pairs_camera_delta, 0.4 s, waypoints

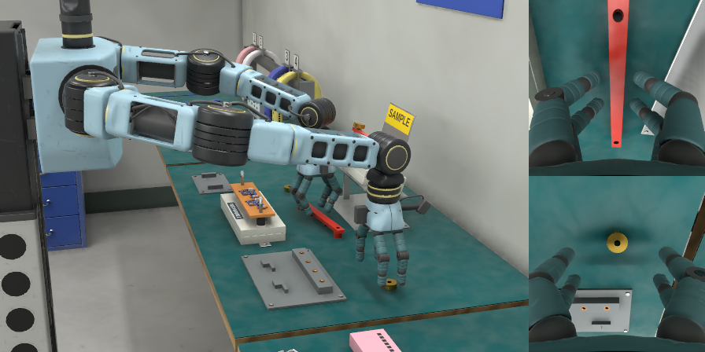R 216 168 1360, 0 95 32, 24 31 -92, 93, tips 19 -55 132, 19 55 131, -19 55 131, -19 -55 131. L 119 70 1707, 0 95 31, 92 -12 37, 34, tips 19 26 131, 19 -24 131, -19 -24 131, -19 24 131. Base. Camera 1436, 0 -95 -31

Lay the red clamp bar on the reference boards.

R: position x=+1 y=+11 z=+4 rotation rx=+0.0 ry=+0.0 rz=-0.1 grip=-19 thumb thumb_x=+0 thumb_y=+7 thumb_z=+0 index index_x=+0 index_y=-9 index_z=+0 middle middle_x=+0 middle_y=-9 middle_z=+0 ring ring_x=+0 ring_y=+9 ring_z=+0 | L: position x=+0 y=+11 z=+4 grip=-12 thumb thumb_x=+0 thumb_y=-7 thumb_z=+0 index index_x=+0 index_y=+7 index_z=+0 middle middle_x=+0 middle_y=+7 middle_z=+0 ring ring_x=+0 ring_y=-7 ring_z=+0 | base forward=+0 left=+0 turn_left=+0.0
